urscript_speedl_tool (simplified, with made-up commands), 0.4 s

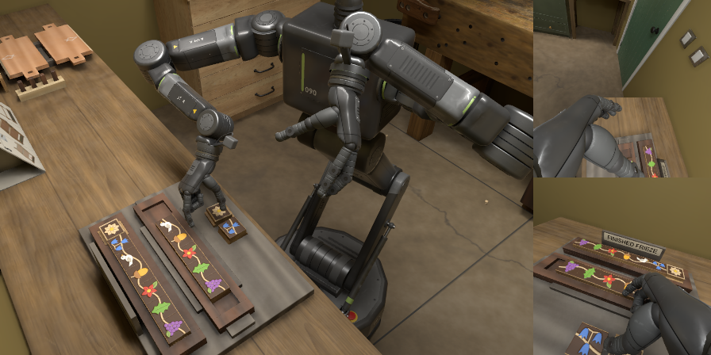R -168 850 763, 26 90 -36, -81 0 -58, 51, tips 15 2 124, 15 92 125, 6 44 71, -10 41 63, -21 40 56. L 49 505 563, -76 60 -25, -57 -42 70, 96, tips 15 12 123, 21 -106 124, 4 -106 125, -13 -107 122, -28 -104 102. Base. Camera 942, -2 69 72, 100 2 0

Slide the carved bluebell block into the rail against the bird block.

right: speedl(in_tool([0.041, -0.091, 0.063, 0.01, 0.13, -0.01]), a=5)
right: rq_move(116)
right: set_thumb([0.000, 0.000, 0.000])
right: set_index([0.000, 0.000, 0.000])
right: set_middle([0.000, 0.000, 0.003])
right: set_ring([0.000, 0.000, 0.007])
right: set_little([0.002, 0.000, 0.003])
left: speedl(in_tool([0.000, -0.001, 0.000, 0.00, 0.00, 0.00]), a=5)
left: rq_move(0)
left: set_thumb([0.000, 0.000, 0.000])
left: set_index([0.000, 0.000, 0.000])
left: set_middle([0.000, 0.000, 0.000])
left: set_ring([0.000, 0.000, 0.000])
left: set_little([0.000, 0.000, 0.000])
set_base([0.000, 0.000, 0.000])
